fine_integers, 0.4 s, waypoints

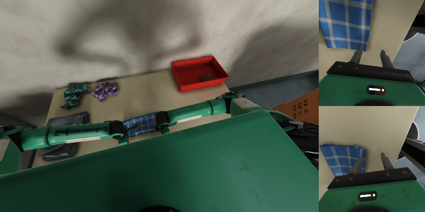R 331 -87 56, 0 1 -100, -96 -28 0, 55. L 335 152 54, -1 0 -100, -100 0 1, 55. Base. Head -14 60. Camera 119 -16 799, 48 -12 -87, -25 -97 0
33139,-8666,5582,-25032,18876,79,5507,33547,15238,5418,22161,-22167,-24,5547,0,0,0,-2485,10490

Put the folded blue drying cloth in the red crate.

37464,-7545,4936,-24428,19130,-392,4807,36908,14831,4687,22343,-22353,436,4748,1,4,-3,-2481,10490
